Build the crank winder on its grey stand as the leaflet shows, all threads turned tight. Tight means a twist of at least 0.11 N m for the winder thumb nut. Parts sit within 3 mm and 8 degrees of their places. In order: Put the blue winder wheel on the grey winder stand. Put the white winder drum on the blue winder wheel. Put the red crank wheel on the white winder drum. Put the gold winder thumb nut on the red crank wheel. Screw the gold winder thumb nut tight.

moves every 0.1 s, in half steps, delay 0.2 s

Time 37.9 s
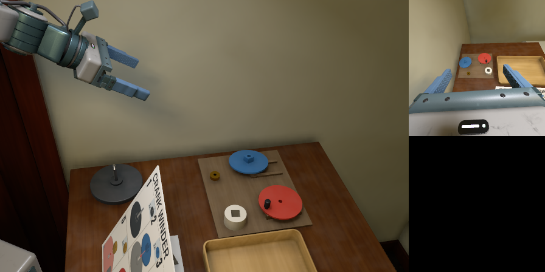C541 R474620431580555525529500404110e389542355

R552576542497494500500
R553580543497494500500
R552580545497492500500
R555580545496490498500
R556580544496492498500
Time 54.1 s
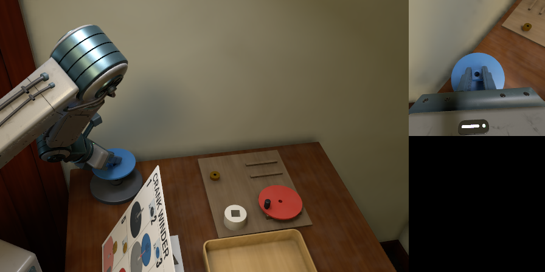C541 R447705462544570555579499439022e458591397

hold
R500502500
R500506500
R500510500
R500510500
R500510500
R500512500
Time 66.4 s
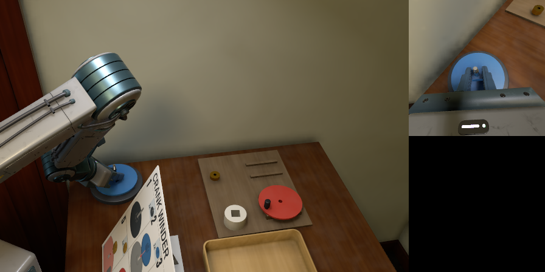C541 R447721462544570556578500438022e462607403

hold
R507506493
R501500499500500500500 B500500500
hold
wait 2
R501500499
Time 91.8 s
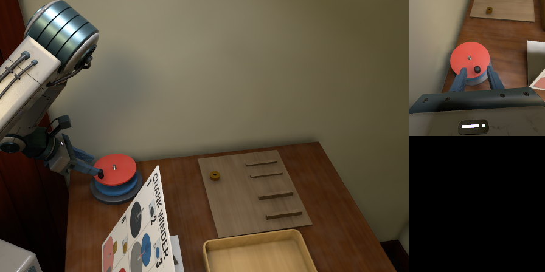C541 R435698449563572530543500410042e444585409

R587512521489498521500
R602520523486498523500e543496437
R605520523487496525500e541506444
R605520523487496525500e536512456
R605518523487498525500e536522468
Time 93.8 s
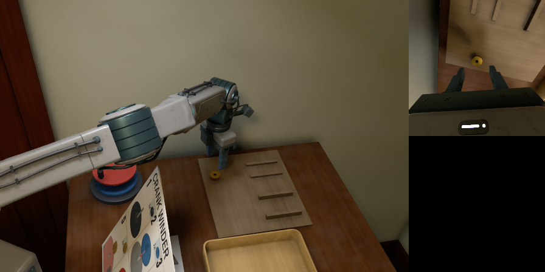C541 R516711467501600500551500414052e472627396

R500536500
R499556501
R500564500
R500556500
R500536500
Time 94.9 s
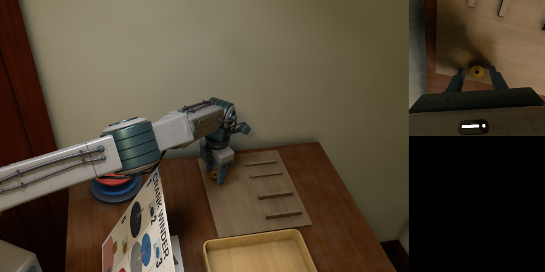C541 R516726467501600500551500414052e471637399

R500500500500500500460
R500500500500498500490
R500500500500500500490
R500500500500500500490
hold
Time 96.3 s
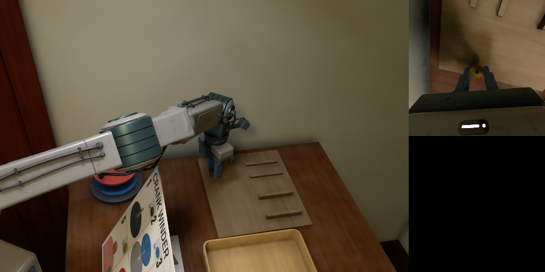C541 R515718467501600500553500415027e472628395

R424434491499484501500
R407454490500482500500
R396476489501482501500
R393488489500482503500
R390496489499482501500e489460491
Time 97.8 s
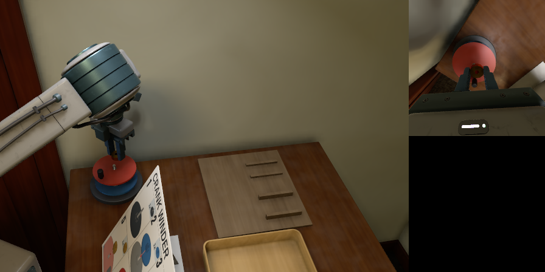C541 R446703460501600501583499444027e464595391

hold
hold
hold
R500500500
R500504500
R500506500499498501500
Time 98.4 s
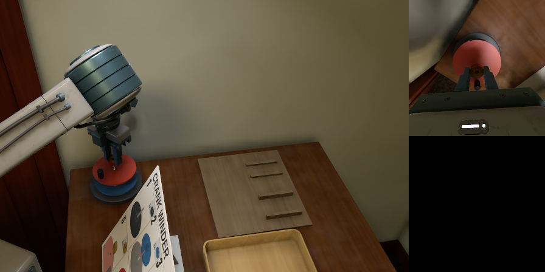C541 R446706460501600501583499444027e464596392

R500508500
R500508500500500500500
R499508499
R499508499
R500508500
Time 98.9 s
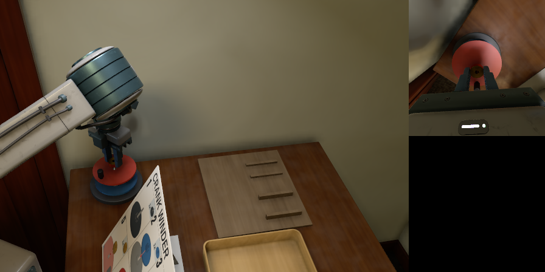C541 R445708460501600500583499445027e464597392

R501506501
hold
R500500500
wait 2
R500500500500546500500
R500500500500592500500e485482511
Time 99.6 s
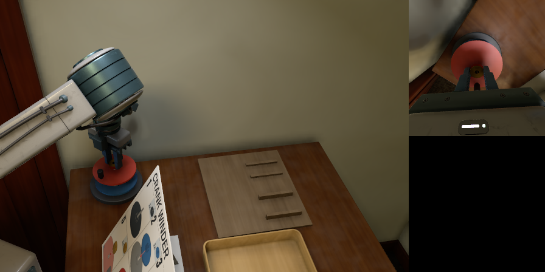C541 R446710460501600500583499445027e465598393

R500500500500610500500
R500500500500610500500
R500500500501612499500
R500500500501612499500e472476517
R500500500500610500500
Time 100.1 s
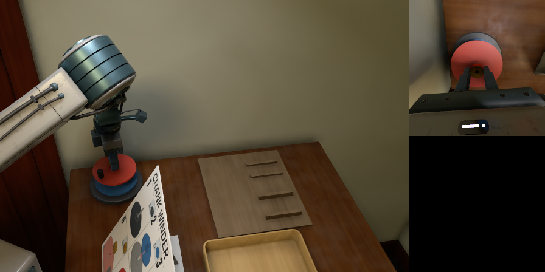C541 R445710460501600500515500401027e459591397

R500500500500610500500
R500502500500612500500
R500502500500612500500
R500502500500612500500e468480521
R500502500499612499500
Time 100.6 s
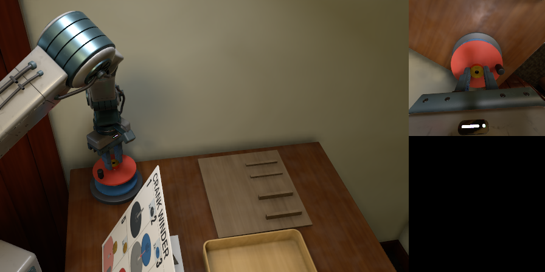C541 R445710460500600500423501437027e450585402

R501502499499612499500
R501502499501610499500
R501502499501610499500e465486521
R501502499499612499500
R501502499499612499500
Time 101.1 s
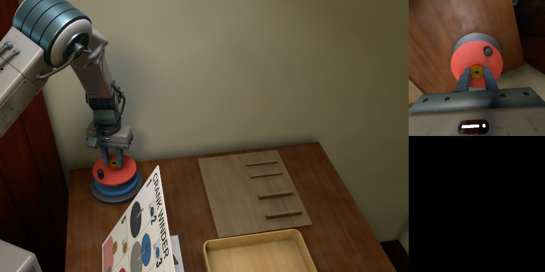C541 R445710460500600501406500534027e440580408

R501502499499612499500
R501502499500610500500
R501502499500610497500
R503502497499612499500e465496521
R503502497500604500500
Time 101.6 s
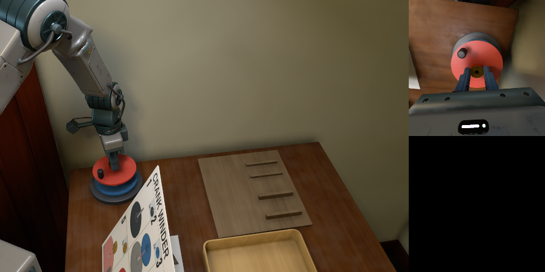C541 R445710460500600501481500598027e430578414

R503500497500564500500
R504500499499524499500
hold
hold
R500500500500500500500
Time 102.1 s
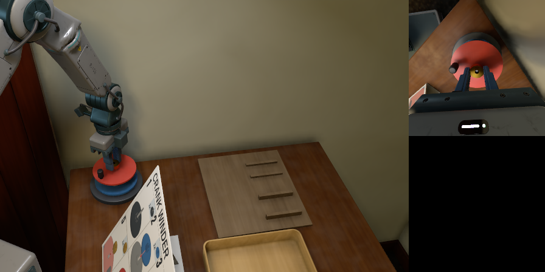C541 R445710460500600500540500591027e426578417

hold
hold
hold
R501500499499452499511
R503502497500406500500
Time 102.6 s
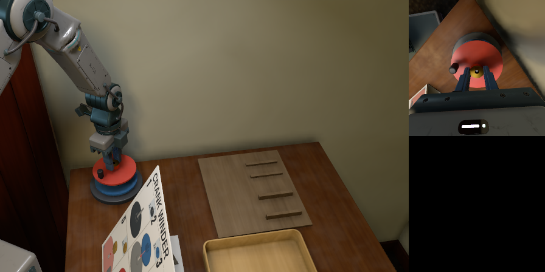C541 R445710460500600500541500591027e426578417

R503502497500388500500
R500500500500388500500
R497500503499388501500
R499500501499388501500e544512477
R500500500500390500500
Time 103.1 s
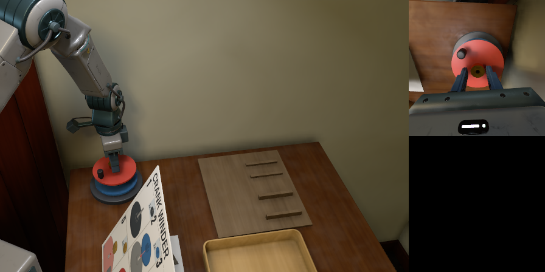C541 R445710460501600500449500586038e434579412

R500500500500390500500
R500502500500390500500
R500502500500390500500e542520475
R501502499499388501500
R500500500499388501500
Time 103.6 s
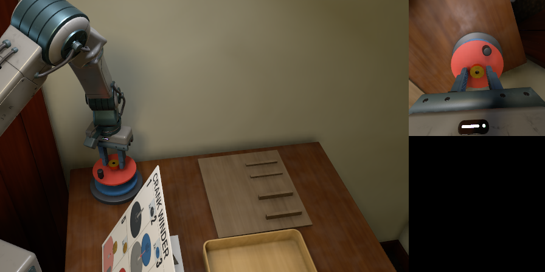C541 R445710460501600500400501501038e445583406

R499500501500390500500
R500500500500390500500
R500502500500390500500
R500502500500388500500e538530476
R500502500500388500500
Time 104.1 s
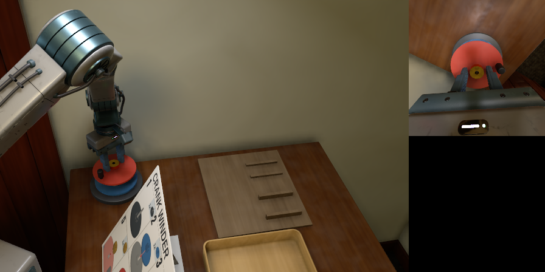C541 R446710460501600500448501415038e454588400

R500500500499390501500
R500500500499390501500
R500502500500388500500
R500502500501388501500e525526480
R497500500500404500462
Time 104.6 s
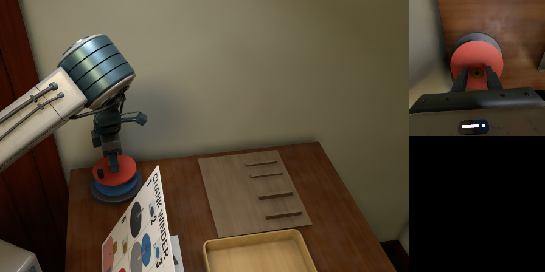C541 R446711460501600500547500412038e462595395

R500500500500480500500e506506495
R500500500500562500500
R500500500500604500500
R500500500500612500500e478476515
R500500500500612500500
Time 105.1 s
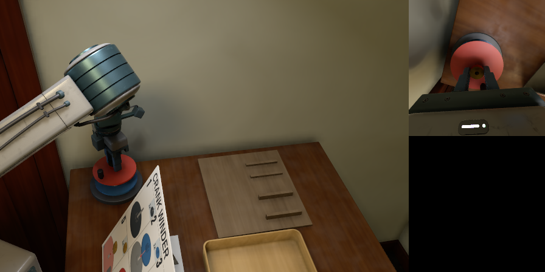C541 R446711460501600500544500410029e462595395

R500500500500612500500
R500500500500612500500e472474520
R500500500500612500500
R500500500500612500500
R501500499499612499500e466478522
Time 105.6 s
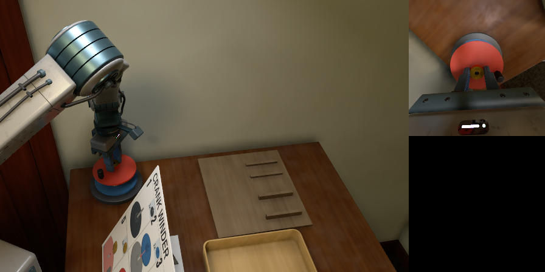C541 R446711460500600500445500416029e455589400

R501500499499612499500
R501500499499612499500
R501500499499610499500
R503500500501610499500e465484521
R503500500501612499500
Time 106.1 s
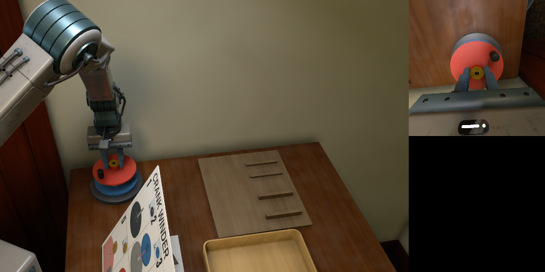C541 R445711460500600500400500504029e445583406

R503500500499612499500
R503500500499612499500
R503500500500610497500
R504500499500610497500e464492522
R504500499499612499500
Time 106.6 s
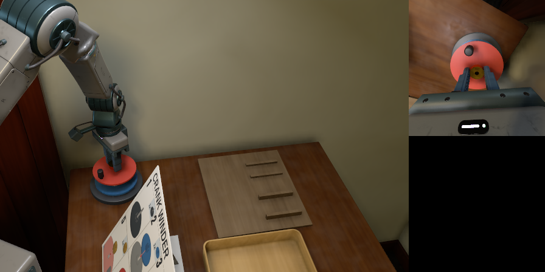C541 R445711460500600500452500588029e435580412

R504500499500612500500
R504500499500604497500
R504500499500566497500
hold
hold
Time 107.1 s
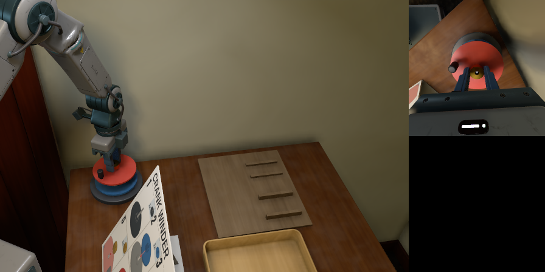C541 R445711460500600500540499592029e426578417

hold
R500500500500500500500
hold
hold
hold
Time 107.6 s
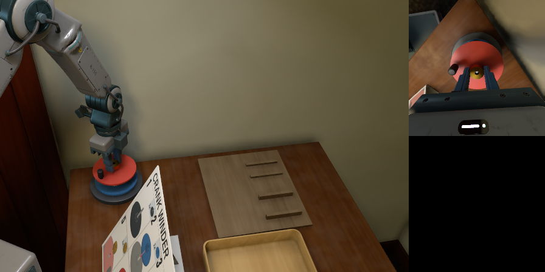C541 R445711460500600500541500591029e426578417

R500500500500500500500
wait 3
R501500499500452500510
R503500497500406500509
R503500497500388500500
R500500500500388500500
R499500501499390501500
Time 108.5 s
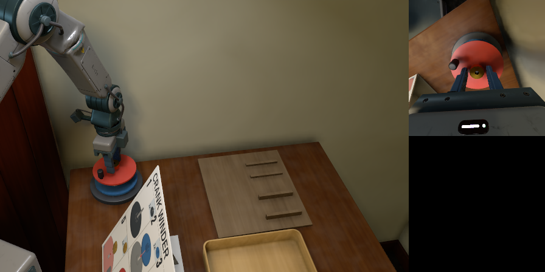C541 R446711460501600500498500600038e431579414

R500500500499390501500e544512477
R500500500500388500500
R500500500500388500500
R500500500500390500500
R500500500500390500500e542520475
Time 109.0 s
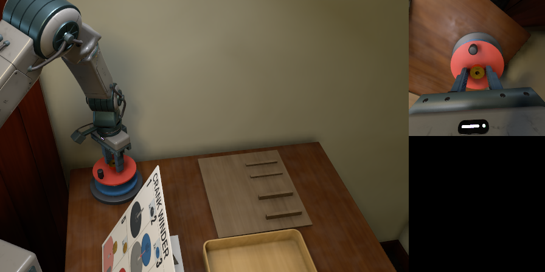C541 R445711460501600500413500549038e441581409

R500500500500390500500
R500500500500390500500
R497502500499388501500
R500500500499388501500
R500500500500390500500
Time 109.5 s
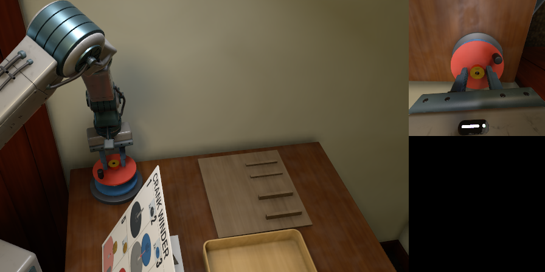C541 R445711460501600500418501442038e451586403

R500500500500390500500e535526476
R500500500500388500500
R501500501500388500500
R500500500500388500500
R497500500500390500500e526526479
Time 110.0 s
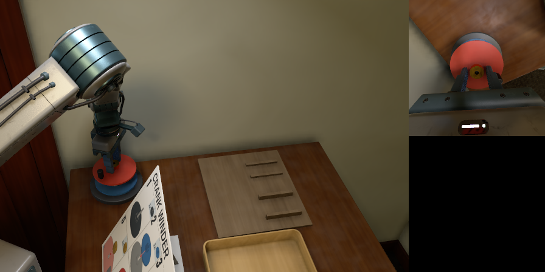C541 R446711460501600500497500400038e459593397

R500500500500390500500
R500500500499404501462
R500500500500480500500
R500502500500562500500e491488505
R500502500500604500500
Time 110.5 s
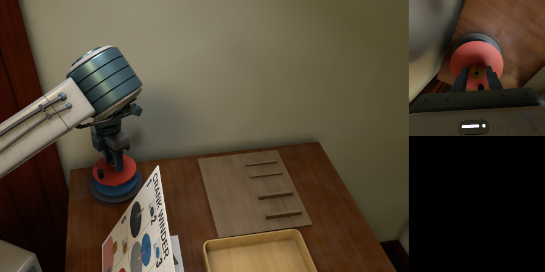C541 R446711460501600500577499436028e464598394

R500502500500612500500
R500500500500612500500e475474517
R500502500500612500500
R500502500501612499500
R500502500501612499500e471476518
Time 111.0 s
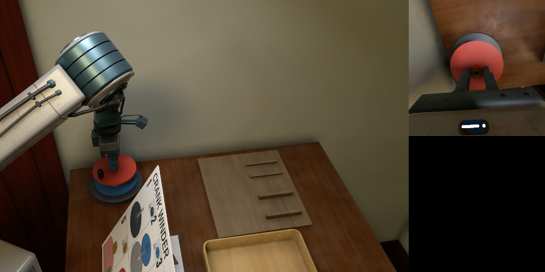C541 R446711460501600500494500400027e458592398

R500502500500612500500
R500502500500612500500
R500502500499612499500
R500502500500610500500
R500502500500610500500e466482522
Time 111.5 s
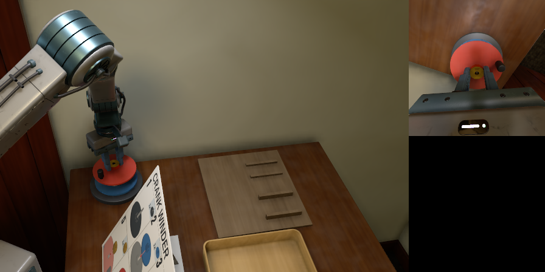C541 R445711460500600500411500454027e449585404

R501502499499612499500
R501502499499612499500
R501502499499612499500e464488522
R501502499499612499500
R501502499499612499500
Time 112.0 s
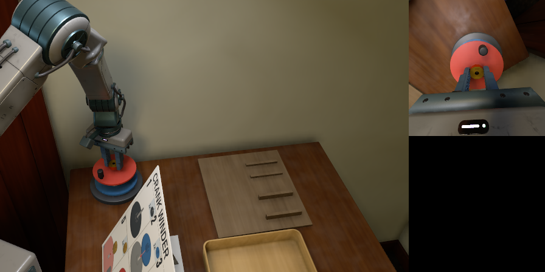C541 R445711460500600500421500561027e439581410

R501502499499610499500
R501502499499610499500
R501502499499612499500e464496522
R501502499499604499500
R503502497499564499500
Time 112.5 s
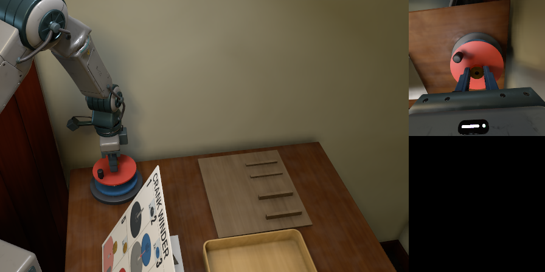C541 R445711460500600500501500600027e429579415

R503502497499524499500
hold
hold
R500500500500500500500
hold
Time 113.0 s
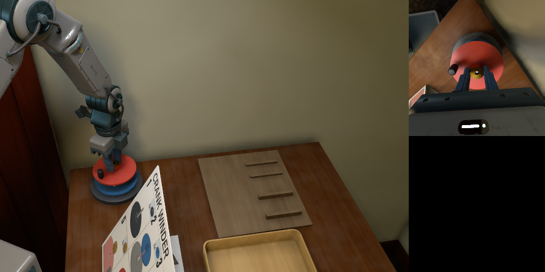C541 R445711460500600501541499591027e426578417

hold
hold
R501500499499452499511
R503502497499406499500
R503502497500388500500
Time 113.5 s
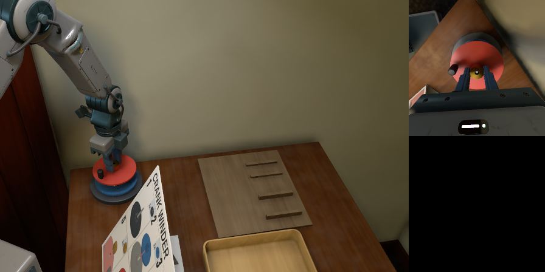C541 R445711460500600500529500596027e427578416

R501500499499388501500
R500500500499388501500
R499500501500388500500e542512475
R499500501500390500500
R500500500500390500500
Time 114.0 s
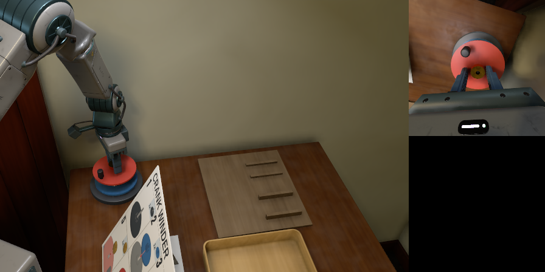C541 R446711460501600500432500574038e437580411

R500500500499390501500
R500500500499388501500
R500500500500388500500
R500500500500390500500e541522474
R499500499499390501500
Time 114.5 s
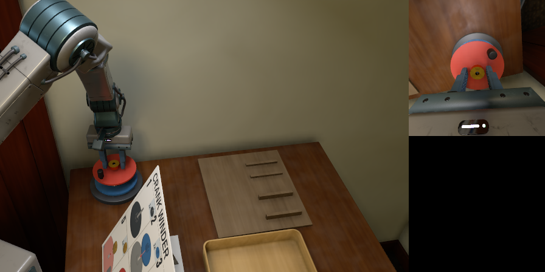C541 R446711460501600500402501480038e447584405

R500500500500390500500
R499500501500388500500
R499500501500388500500
R500500500500390500500e534528478
R500500500499390501500
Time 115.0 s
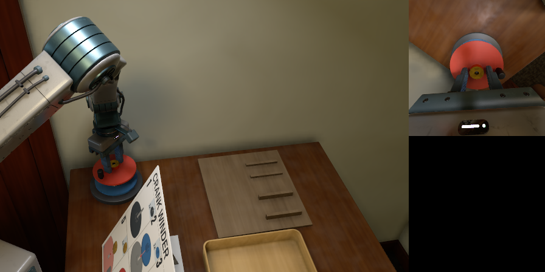C541 R446711460501600500467501406038e456591399

R500500500499388501500
R500500500500388500500
R500500500500388500500e524526481
R500500500501404501462
R500502500501480501500
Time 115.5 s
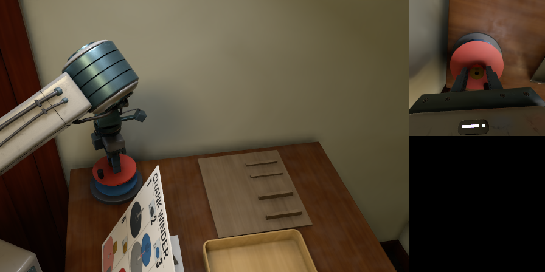C541 R446711460501600500564499423038e464598394

R500500500500562500500
R500500500500604500500e481476515
R500500500500614500500
R500500500500614500500
R500500500499612499500e474476519
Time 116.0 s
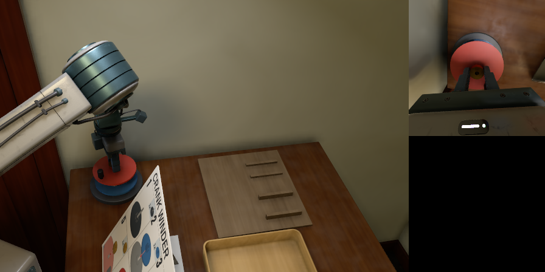C541 R446711460500600501525500403029e461595396

R500500500499610499500
R500500500500610500500
R500500500500612500500
R500500500500612500500e468478521
R500502500500612500500
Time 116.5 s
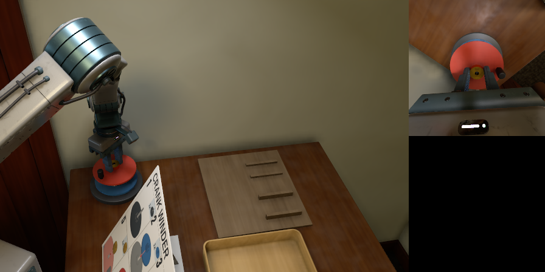C541 R446711460501600500430501429029e453588401

R500502500500612500500
R501502499499612499500e466482522
R503502500499610499500
R503502500500610500500
R503502500501612499500
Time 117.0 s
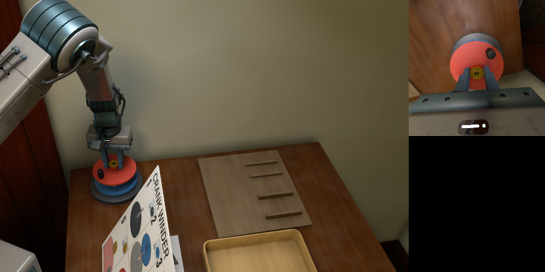C541 R445711460500600500403500524029e444583407

R503502500500612497500
R503502500499612499500
R503502500500612500500e465492521
R504502499500610497500
R504502499500610497500
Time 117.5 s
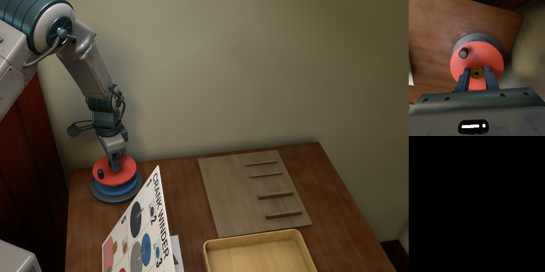C541 R445711460500600500471500596029e434580413

R504502499500604500500
R504500499500566500500
R504500499499524499500
hold
hold
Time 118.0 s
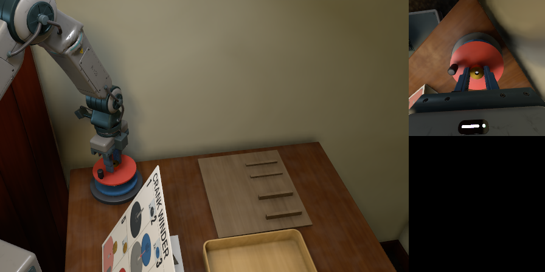C541 R445711460500600500540500592029e426579417

R500500500500500500500
hold
hold
hold
R503500497500452500510
R504500499500406500509
